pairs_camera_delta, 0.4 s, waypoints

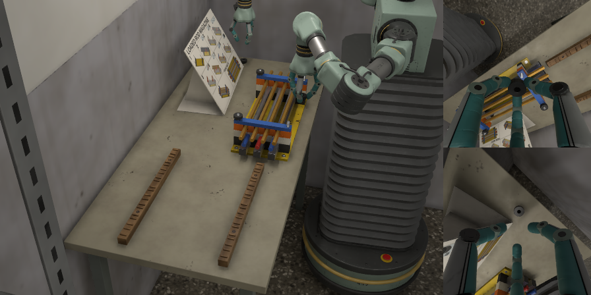R 99 -483 2393, 1 82 58, 99 7 -10, 42, tips 0 -29 146, 26 15 146, -25 15 146. L 259 -169 1745, 1 81 58, -35 55 -76, 26, tips 0 21 146, 19 -10 146, -17 -10 147. Base. Camera 1119, 0 -81 -58

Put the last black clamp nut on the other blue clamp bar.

R: position x=+1 y=+53 z=+54 rotation rx=+0.4 ry=-0.5 rz=-0.2 grip=+1 thumb thumb_x=+0 thumb_y=+0 thumb_z=+0 index index_x=+0 index_y=+0 index_z=+0 middle middle_x=+0 middle_y=+0 middle_z=+0 | L: position x=+0 y=+0 z=+0 rotation rx=+0.1 ry=+0.0 rz=+0.0 grip=-15 thumb thumb_x=+0 thumb_y=-11 thumb_z=-4 index index_x=-12 index_y=+7 index_z=-6 middle middle_x=+12 middle_y=+7 middle_z=-6 | base forward=+0 left=+0 turn_left=+0.0
